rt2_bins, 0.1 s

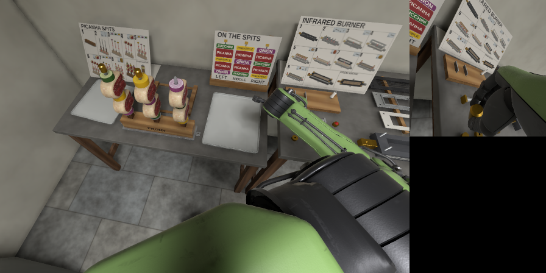R 363 -493 268, -11 -25 -96, 35 -92 20, 17, tips 14 30 124, 24 61 125, 6 62 125, -10 43 56. Base. Camera 111 -27 834, 46 -20 -87, -40 -92 0

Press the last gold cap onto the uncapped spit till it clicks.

0 143 145 128 140 124 133 250 128 128 128 128 128 128 128 128 128 128 128 128 128 128 128
